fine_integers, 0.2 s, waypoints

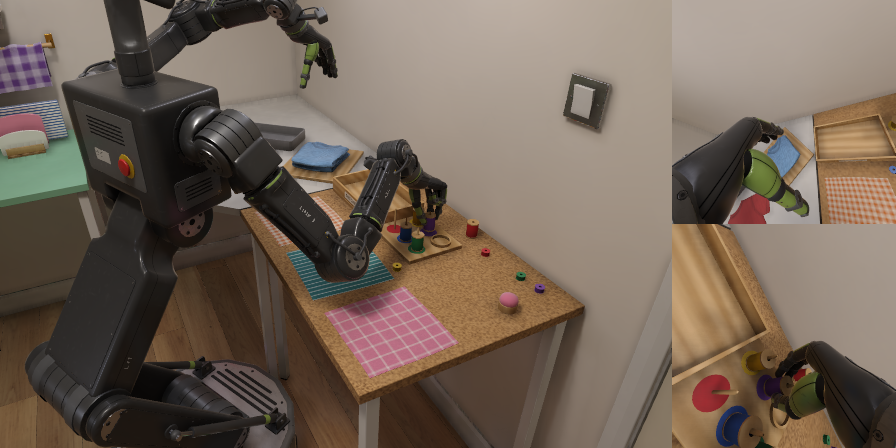R 516 -384 56, -5 -27 -96, 99 -11 -2, 22, tips 14 28 125, 24 63 125, 6 66 125, -10 43 56, -22 42 51. L 480 -63 366, 0 0 -100, -100 0 0, 96, tips 15 12 123, 21 -106 124, 4 -106 125, -13 -107 122, -28 -104 102. Base. Camera -513 -910 731, 66 53 -52, 62 -78 -1
51638,-38441,5560,21928,19709,-3277,2183,1437,2803,12464,2425,6331,12537,619,6640,12530,-993,4298,5565,-2155,4159,5119,47977,-6333,36585,22218,-22209,-41,9600,1507,1198,12309,2108,-10569,12422,398,-10623,12529,-1253,-10686,12156,-2815,-10440,10220,0,0,0

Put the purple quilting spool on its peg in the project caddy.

51643,-38483,5009,21916,19802,-3094,765,1506,4006,12162,2283,5870,12362,588,5958,12346,-1005,4322,5519,-2116,4157,5130,47971,-6338,36531,22221,-22203,-22,9600,1507,1198,12309,2108,-10569,12422,398,-10623,12529,-1253,-10687,12156,-2815,-10440,10220,-3,-4,-4
